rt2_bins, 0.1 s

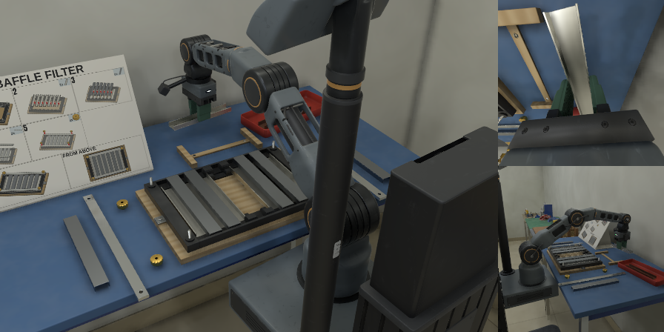R 656 -32 53, -1 0 -100, 100 2 -1, 29. Base. Camera -498 637 766, 67 -49 -56, -58 -81 1

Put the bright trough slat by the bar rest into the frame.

0 113 133 138 128 128 103 255 128 128 128
